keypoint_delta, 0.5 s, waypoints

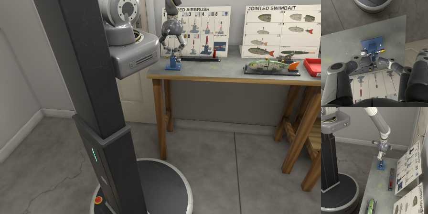R 32 545 1210, -4 100 2, -90 -4 44, 16, tips 0 -21 158, 30 122 160, 0 18 160, -30 124 157. Base. Camera 1471, -4 62 79, 100 7 0

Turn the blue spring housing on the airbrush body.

R498499498477500491538501521t500500500i500503497m500501500r500499501 B501500500
